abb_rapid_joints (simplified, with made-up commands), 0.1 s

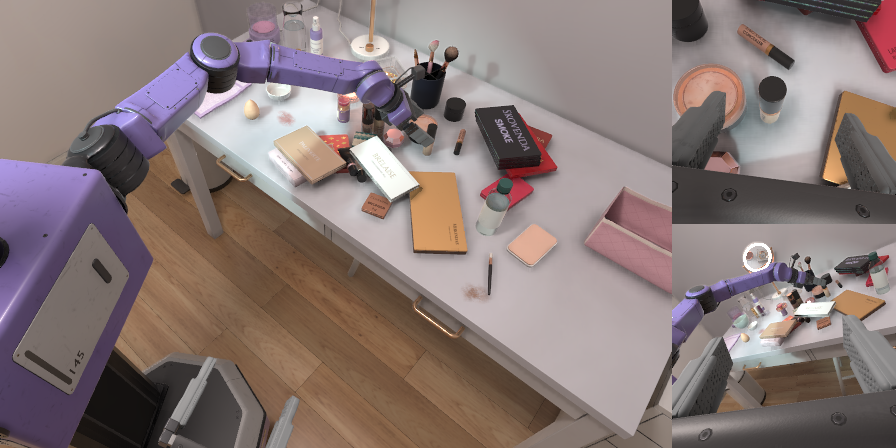R joints 152 78 33 134 19 -35 116, 402 -87 354, 17 98 -7, 92 -19 -33, 94. L joints 109 75 50 64 92 34 -5, 609 675 108, 66 21 -72, 28 -96 -2, 94. Torso joints 709. Camera 524 -225 882, -9 59 -80, 99 15 0
T_ROB_R: MoveAbsJ [151.5,78.4,32.6,134.0,18.8,-35.3,116.5], v10, fine, tool0;
T_ROB_R: g_MoveTo 94.0;
T_ROB_L: MoveAbsJ [109.0,74.9,49.8,63.7,92.4,33.5,-5.5], v10, fine, tool0;
T_ROB_L: g_MoveTo 93.6;
Set_torso [708.6];

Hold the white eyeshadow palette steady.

T_ROB_R: MoveAbsJ [151.6,78.4,32.6,134.0,18.7,-35.2,116.6], v10, fine, tool0;
T_ROB_L: MoveAbsJ [110.4,79.5,52.7,67.2,99.7,39.7,-27.6], v200, fine, tool0;
